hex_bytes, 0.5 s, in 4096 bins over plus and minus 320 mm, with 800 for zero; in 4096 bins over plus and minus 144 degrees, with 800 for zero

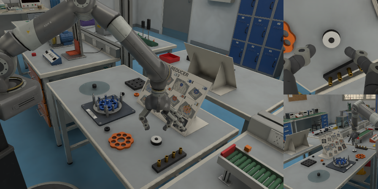R 81 628 828, 1 100 0, 100 -1 -2, 60, tips 0 -44 176, 30 124 157, 0 40 178, -30 123 158. Base. Camera 722, 1 48 87, 100 -2 0

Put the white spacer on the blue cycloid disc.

7EA80C8788037FC804985800800800800800800800800800800800800800800800
